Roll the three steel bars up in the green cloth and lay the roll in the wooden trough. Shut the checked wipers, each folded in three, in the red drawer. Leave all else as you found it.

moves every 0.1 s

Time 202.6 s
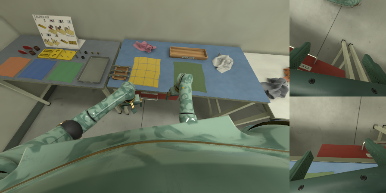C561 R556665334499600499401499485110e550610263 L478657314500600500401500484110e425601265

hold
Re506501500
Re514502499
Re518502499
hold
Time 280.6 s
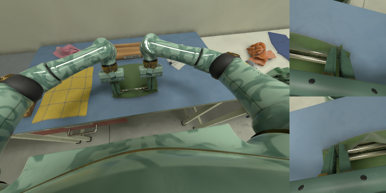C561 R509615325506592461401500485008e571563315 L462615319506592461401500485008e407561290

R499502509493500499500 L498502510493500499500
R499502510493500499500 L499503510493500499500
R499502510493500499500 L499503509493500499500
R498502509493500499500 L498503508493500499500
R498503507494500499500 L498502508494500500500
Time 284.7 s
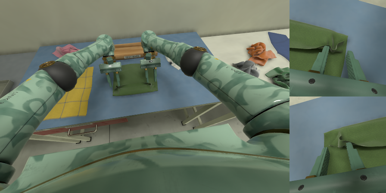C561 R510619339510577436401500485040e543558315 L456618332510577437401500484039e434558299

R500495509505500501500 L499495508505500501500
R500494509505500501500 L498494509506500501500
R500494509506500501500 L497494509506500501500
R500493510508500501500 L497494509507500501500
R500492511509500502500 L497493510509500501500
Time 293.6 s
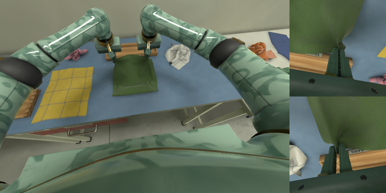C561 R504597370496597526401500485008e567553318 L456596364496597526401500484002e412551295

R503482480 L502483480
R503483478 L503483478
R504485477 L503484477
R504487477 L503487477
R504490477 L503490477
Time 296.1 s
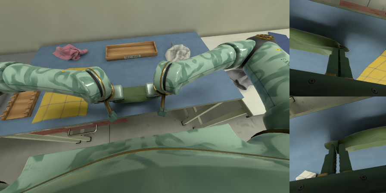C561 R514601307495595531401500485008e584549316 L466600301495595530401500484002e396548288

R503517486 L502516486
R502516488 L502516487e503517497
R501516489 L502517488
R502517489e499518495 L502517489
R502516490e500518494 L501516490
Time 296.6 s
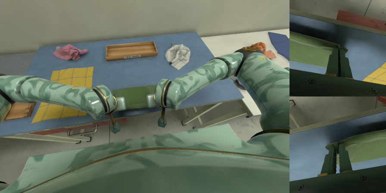C561 R515611300495595530401500485008e583557314 L467611294495595530401500484002e398556286

R502515491 L501515491
R501512493 L501512493
R500509495 L501508495
L500504498
L500501499
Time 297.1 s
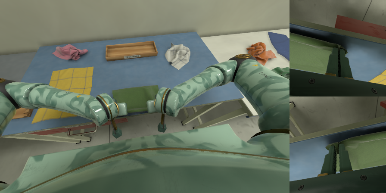C561 R515616297495595531401500485008e583563312 L467616292495595530401500484002e398561285

hold
hold
hold
hold
hold
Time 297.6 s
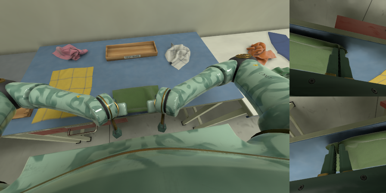C561 R515616297495595530401500485008e583563312 L467615291495595530401500484002e398561285

hold
hold
R500502498499500500500 L500502499
R501505498498500500500 L500504498499500500500
R501506497498500499500 L500506497498500500500
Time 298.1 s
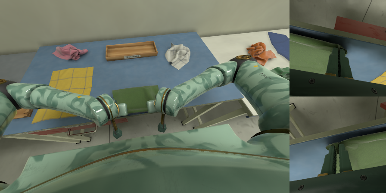C561 R515617297496596529401500485008e584563311 L467617291495596529401500484002e398562284

R500506497498500499500 L501507497497500499500
R500506497497500500500 L501506497497500499500
R500504498 L500504497
R501502499 L500502498499500500500
hold
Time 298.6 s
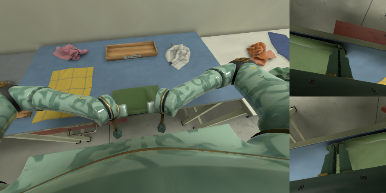C561 R515620296496597526401500485008e584565310 L467619290496597526401500484002e398564283

hold
hold
hold
R501499500500500500505 L499500500500500500511
R503499500500500500518 L497500499500500500524
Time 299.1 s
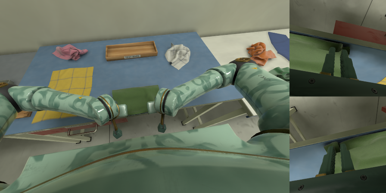C561 R516620296496597526401500485013e585565310 L467619290496597526401500484013e397564283

R505499500 L496499499
R505499500500500500510 L495499499500500500510
R504499500 L496498499
R503498501500500500504 L497498499500500500504
R502495502499499499500 L497495501499501500500
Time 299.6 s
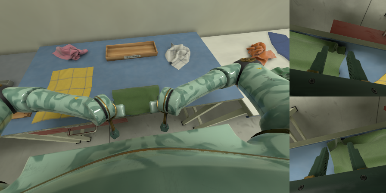C561 R518619297496597525401500484040e587564310 L465619290496597525401500485040e395563281

R501491502498498499504 L498491502499502500504
R501488504498498499500 L498487503498502500500
R501486505498497499504 L498486504498503501504
R500486506498497499500 L498486505498504501500
R500487506498497499503 L498487505498504501504
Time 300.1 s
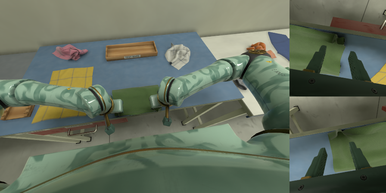C561 R518612299497598521402501479051e588558312 L464612292497597522400499490052e393557283

R500490506499496499500 L498490506498504501500
R499492506500495499504 L499493506499504501503
R499494507500494499500 L500494506499506500500
R498496507500492499503 L500495507499508500503
R498496508500491499500 L499496508500509501500
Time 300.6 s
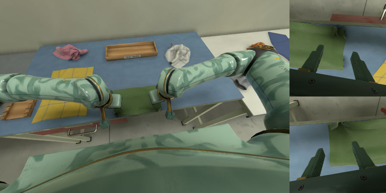C561 R518609303496598520405502469058e590555312 L463608295498598520400498501058e392554283

R497495509500490499503 L499496509500510501503
R497496509500487499500e504502498 L500496509500512500500
R497496510500486499503e505505497 L500496510499514500503
R497496510499485500500 L499496510499515500500
R497497511499484500503 L500496511500516500503e496505495
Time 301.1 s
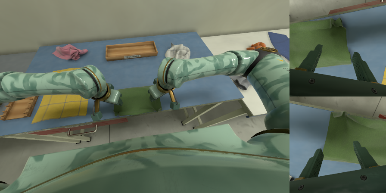C561 R516606309492598517417503444067e592556311 L463606301503598519404497528067e390554281

R496497511500483500500 L500497511500517500500
R496496511500483500503 L500497511500518500503
R496496511500482499500 L500497511500518500500
R496497511500481500503 L500497512500518500503
R496497510500481500500 L499497512500519500500
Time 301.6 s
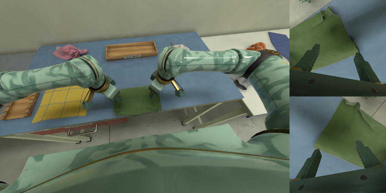C561 R514605315487598513441502419073e593557310 L463604308509598516419497559073e389555279

R497497510500481500503 L500497511499519500504
R496497511500481500500 L500497510499519500500
R496498511500482500504 L500497511500519500503
R496498509499482500500 L500498510500518500500
R497498509499483500500 L500498510500517500503
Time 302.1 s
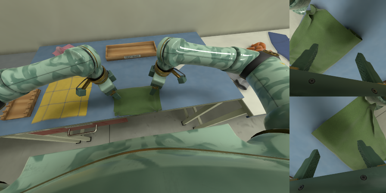C561 R512604321483598506473501404080e593558310 L463603314514598511445498583083e389556279

R497498509500484500500e496505500 L500498509500517500500
R497498508500484500506 L500498509500516500503
R497498507500485500500 L500498508499514500500e504505501
R498498507500486499503 L499498507500513500503
R498498506500488499500 L499499506500512500500
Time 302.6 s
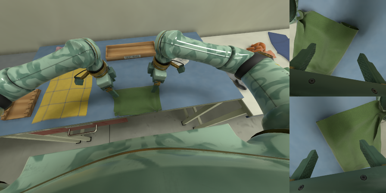C561 R510603325483599500501500400089e590559311 L462603319516598506471499596089e391558280

R498498505500490500503 L500499506500511500503
R499499504500492500500 L500499505500509500500
R500500504500493500503 L500499503500507500503
R499499502500495500500 L500499502500504500500
R499499501500497500500 L500499501500502500500
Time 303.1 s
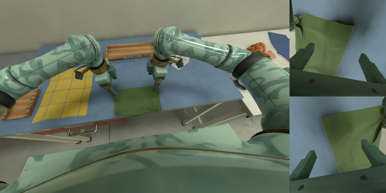C561 R509603327483599497515500401095e588559311 L462602321517598503484500599095e392558281

L500499500500501500500
hold
hold
R496505499 L504505500
R491510499500500500497 L508510502500500500497
R487515498 L512515503
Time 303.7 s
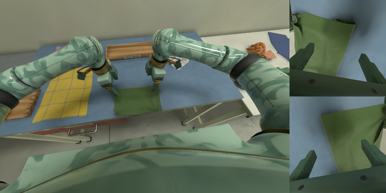C561 R508604327483599497515500401095e586561312 L464604321517598503484500599095e394560282

R485518499 L514518502
R484519499 L514519502
R485519499501500500496 L513519502500500500496
R488517499 L510518502
R492516499e492514496 L508516501
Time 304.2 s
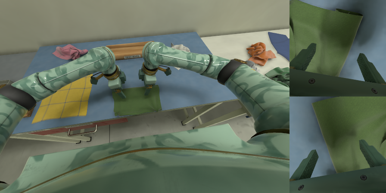C561 R500615327484599497515500401088e579567311 L471615323517599502485501599088e401566284

R495514499 L505513501
R498512499 L502511501
R499510500 L501510500
R499510500500500501497 L501510500501500500497
R499509500 L501509500
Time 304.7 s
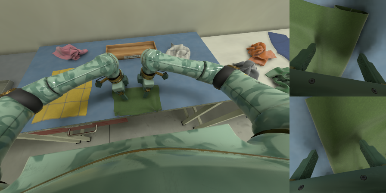C561 R498622327483599497516500401086e577572309 L473621324517599503484500599085e403570283

R499508500 L501508500
R499505500 L501505500
R500503499 L500503500
R500501499
L500500499
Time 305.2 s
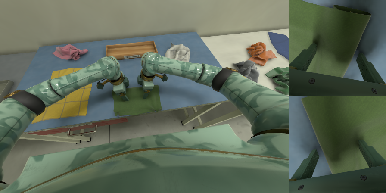C561 R498625327483598497515500401085e577574308 L473624324517599503484500599085e403572282

hold
hold
R500500500500500500495 L500500499500500500495
hold
L500499500
hold
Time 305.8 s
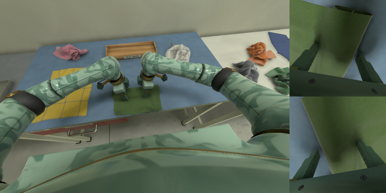C561 R498625327483598497515500401080e577574308 L473624324517599503484500599080e403572282

hold
R500499499500500500496 L500500500500500500496
hold
hold
R500500500500500500496 L500499499500500500496
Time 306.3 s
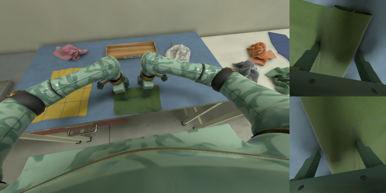C561 R498625327483598497515500401076e577574308 L473624324517599503484500599076e403572282

hold
hold
R500499500500500500496 L500500500500500500496
hold
hold
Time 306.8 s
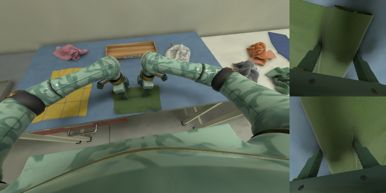C561 R498625327483598497515500401068e577574308 L473624324517599503484500599068e403572282

hold
R500500499500500500496 L500499500500500500496
hold
hold
hold
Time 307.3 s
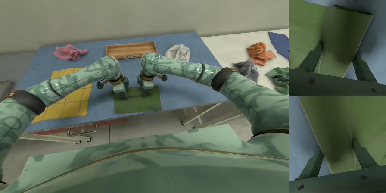C561 R498625327483598497515500401064e577574308 L473624324517599503484500599064e403572282

R500499500500500500496 L500500499500500500496
hold
hold
hold
R501500500500500500496 L500500500500500500496
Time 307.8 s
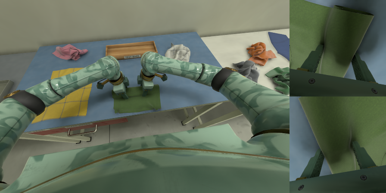C561 R498625327483598497516500401056e577574308 L473624324517599503484500599056e403572282

hold
hold
hold
R500500500500500500496 L500499500500500500496
hold
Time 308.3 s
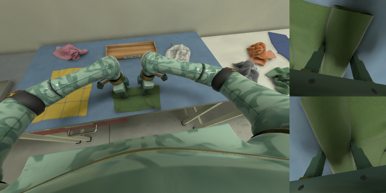C561 R498625327483598497515500401052e577574308 L473624324517599502484500599052e403572282

hold
hold
R500499499501500500496 L500500500500500500496
hold
R500500500500500500500
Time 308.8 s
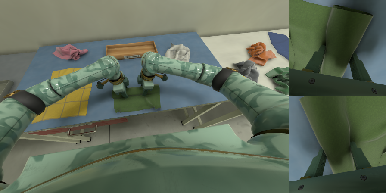C561 R498625327483598498515501401050e577574308 L473624324517599502484500599050e403572282

hold
R500500500500500500494 L500500500501500500494
hold
R500500500500500500493 L500500500500500500493
hold
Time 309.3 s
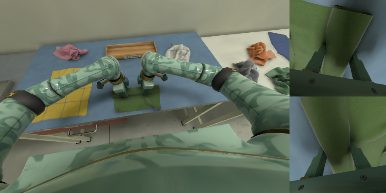C561 R498625327483598498515500401049e577574308 L473624324517599503484500599049e403572282

hold
hold
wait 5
R500499500 L500499500
R500497500 L500497500
R500496500 L500496500
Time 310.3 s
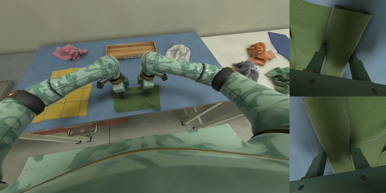C561 R498624327483598498515500401042e577573308 L473624324517599503484500599042e403571282

R500497499500500500493 L500497499500500500493
R500496499 L500496499
R500496500500500500493 L500496499500500500493
R500496500 L500495500
R500497500499500500493 L500497500500501500493
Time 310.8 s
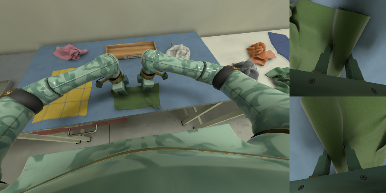C561 R498622327483598498515500401029e577572309 L473621324517599503484500599029e403570283

R500497500 L500498500
R500498500500500500493 L500498500500500500493
R500497500 L500497500
R500498499500500500493 L500498500500500500493
hold
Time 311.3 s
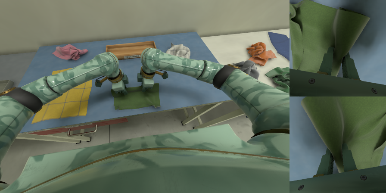C561 R498621327483598497515500401018e577571309 L473620324517599503485500599019e403569283

R500498500500500500493
L500499500500500500493
hold
hold
R500497500 L500497500
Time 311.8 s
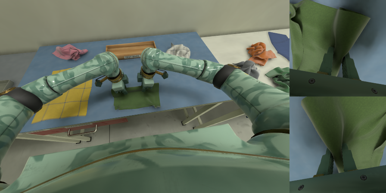C561 R498621327483598497515500401018e577571309 L473620324517599502485500599018e403569283

R500496501 L500496501
R499495502 L500495502
R499493502 L500493503
R499492502 L500492503
R499492503 L500492503
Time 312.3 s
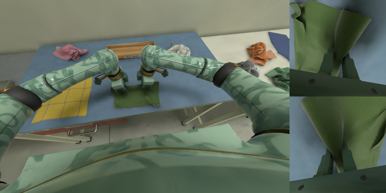C561 R498618329483598497515500401018e577570310 L472618325517599502485500599018e403568284

R499492503 L500491503
R500491503 L500491503
R500491502 L500491502
R500492502 L500492502
R499494501 L500494501
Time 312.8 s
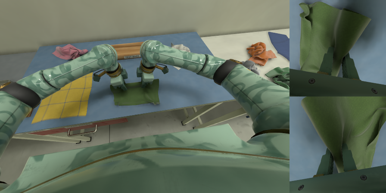C561 R497615330483598497515500401018e576567312 L472614327517599502485500599018e403565286

R500496501 L500496501
R500497500
hold
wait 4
R500498498 L500499498
hold
